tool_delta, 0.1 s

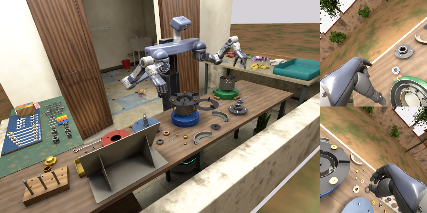R -31 490 1092, 0 100 0, 62 0 -79, 8, tips 17 41 123, 21 64 126, 4 64 125, -13 65 121, -28 67 109. L 650 488 1544, -1 100 0, -48 0 88, 72, tips 15 12 123, 15 -105 124, 6 -44 75, -10 -40 68, -22 -39 62. Base. Camera 782, -4 47 88, 100 9 0

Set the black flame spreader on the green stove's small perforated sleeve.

R500500500500500500499t500500500i500500500m500499500r500499501l500500500 L518490509500500505483t500488502i500516502m500500499r500500499l501500498 B500500500
